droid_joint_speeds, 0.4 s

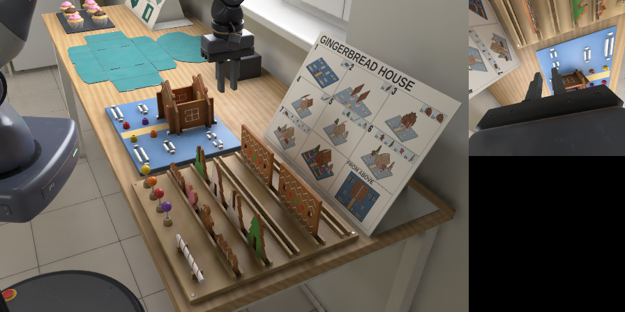R joints -31 42 76 0 62 -90, 493 260 164, -1 0 -100, -86 -51 1, 22. Torso joints 521. Base. Camera 578 -692 620, -6 82 -57, 100 8 1

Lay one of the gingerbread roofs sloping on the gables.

[0.45, 0.14, -0.10, 0.00, -0.05, -0.45, 0.80, 0.000, 0.000, 0.000, 0.000]
